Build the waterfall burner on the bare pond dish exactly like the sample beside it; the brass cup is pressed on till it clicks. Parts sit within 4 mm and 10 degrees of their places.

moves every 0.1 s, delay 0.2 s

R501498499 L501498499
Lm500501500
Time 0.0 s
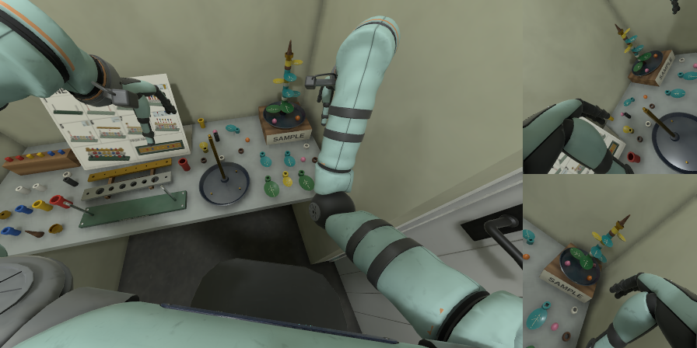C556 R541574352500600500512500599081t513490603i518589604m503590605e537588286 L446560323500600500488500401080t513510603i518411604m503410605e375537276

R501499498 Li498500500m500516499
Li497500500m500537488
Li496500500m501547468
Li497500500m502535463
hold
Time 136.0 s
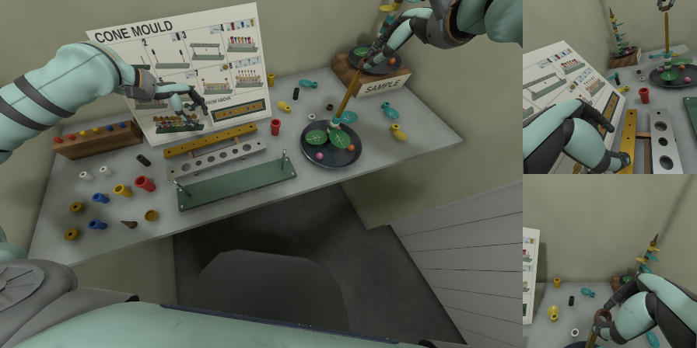C563 R551551340457587523536494593011t513523604i513555605m505537553e619541267 L457583336536591478447500415021t513484605i513438605m505463562e376552274

R500505499500500500500
R501507499
R500507499
R500506499
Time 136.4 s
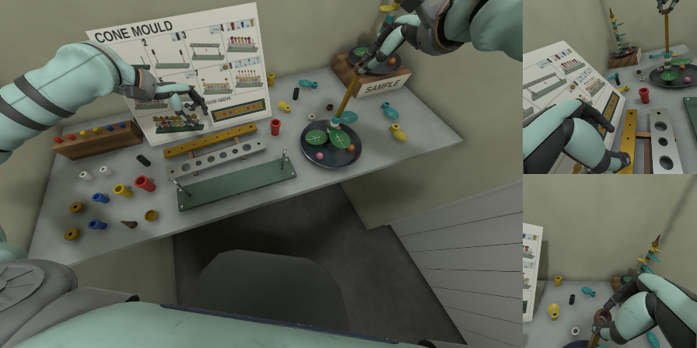C563 R550554340458588523536493593011t513523604i513555605m505537553e618543267 L456583336536591478447500415021t513484605i513438605m505463562e376552274

R500504499
hold
hold
hold
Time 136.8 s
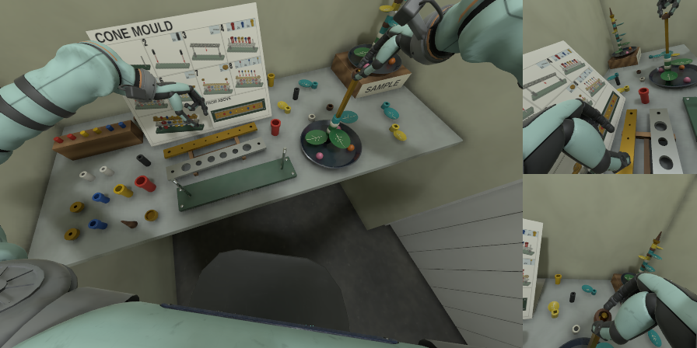C563 R550556340458588523536493593011t513522605i513554605m505537553e619544267 L457583336536591478447500415021t513484605i513438605m505463562e376552274

R501510499t499510497m500500499
R501522499
R500533499
R500540499
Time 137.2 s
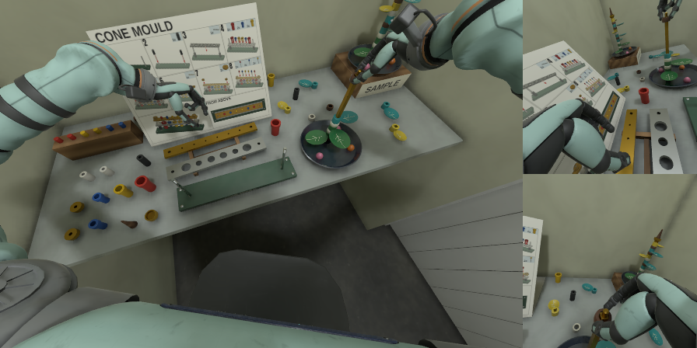C563 R550561340458588522536493593011t512522604i513554605m505537553e619547266 L457583336536591478447500415021t513484605i513438605m505463562e376552274

R501541499
R501538499
R500529499
R500519499
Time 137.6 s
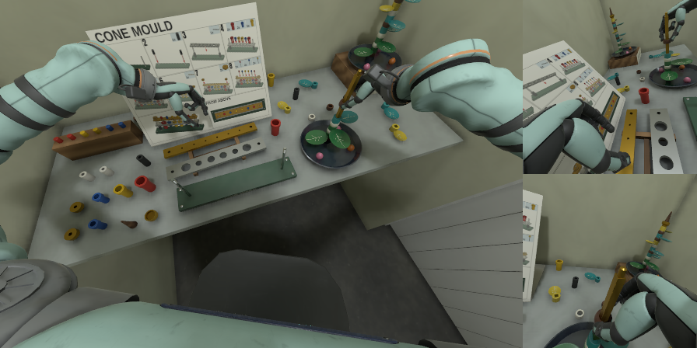C563 R550579340457588522535493593011t512522604i513554605m505537552e620557264 L456583336536591478447500415021t513484605i513438605m505463562e376552274

R500509499
hold
hold
Rt501508499i501493499
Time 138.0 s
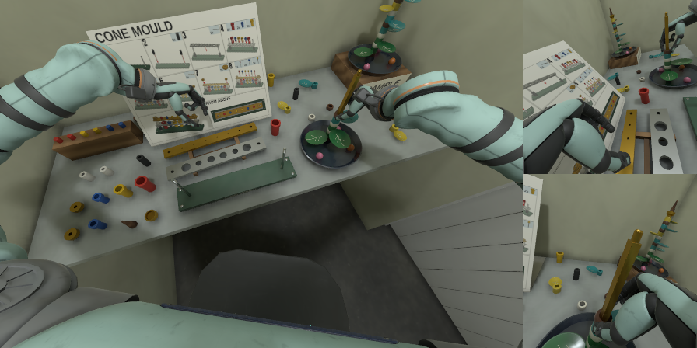C563 R550585340458588523536493593011t512523604i513554605m505537552e619561263 L457583336536591478447500415021t513484605i513438605m505463562e376552274

Rt500502500i500498500
Rt500499500i500501500
Rt500499500
Rt500498500i500502500
Rt500498500i500502500
Rt500495500i500505500m500500502
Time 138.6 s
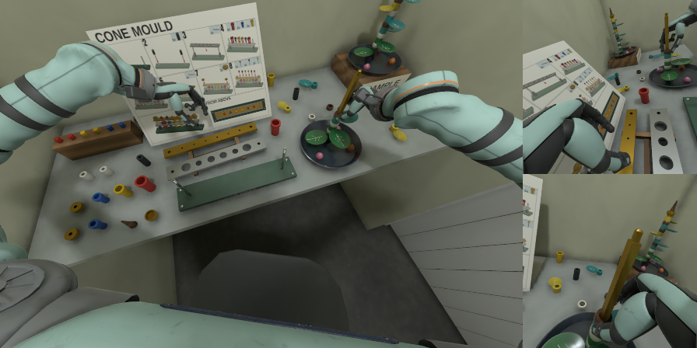C563 R550585340458588522536493593013t512521604i512556605m505537552e619561263 L457583336536591478447500415021t513484605i513438605m505463562e376552274

Rt500496500m500500505
Rm500498506
Ri500502500m500499506
R502497499m500500505
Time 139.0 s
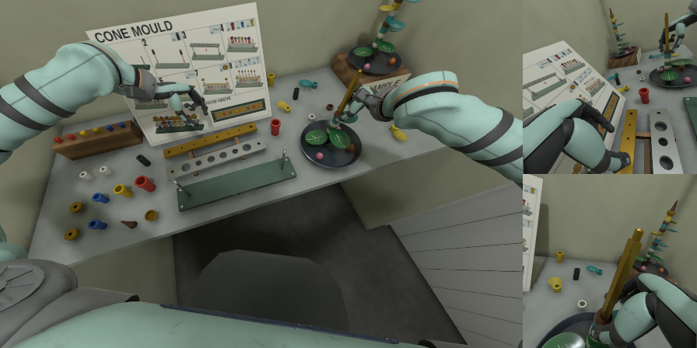C563 R550585340458588523536493593019t512517604i512561605m505537556e619561263 L457583336536591478447500415021t513484605i513438605m505463562e376552274

R510492498500502500500
R520486499500505501500
R532487506501509502500m500500501
R543492515501512502500
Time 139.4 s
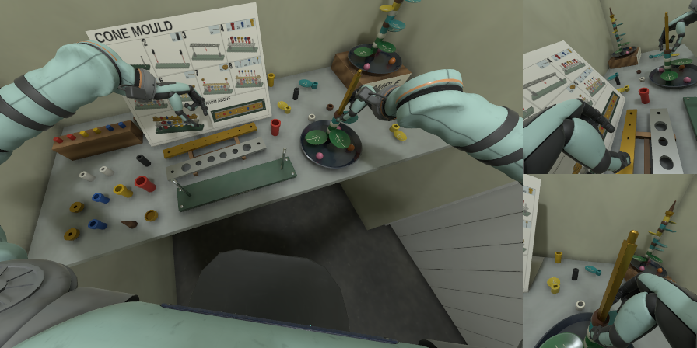C563 R552583339458588523537493593020t512516604i512562605m505536561e620560262 L457583336536591478447500415021t513484605i513438605m505463562e376552274

R550500523501512502500
R552505528501512503500
R553510528501511503500
R553514527500509503500
